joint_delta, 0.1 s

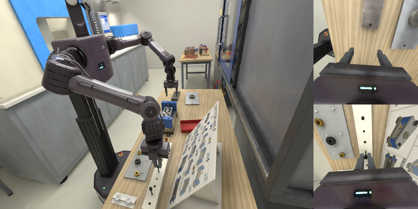R joints 94 54 -125 75 -59 10 28, 514 -414 83, 0 0 -100, 100 -9 0, 10. L joints 97 41 -127 88 -58 6 44, 510 262 90, 0 0 -100, 100 -6 0, 72. Torso joints 857. Base. Camera 644 -829 624, -21 85 -49, 98 18 -10

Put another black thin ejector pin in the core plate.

R504502501503495500500490 B500500500
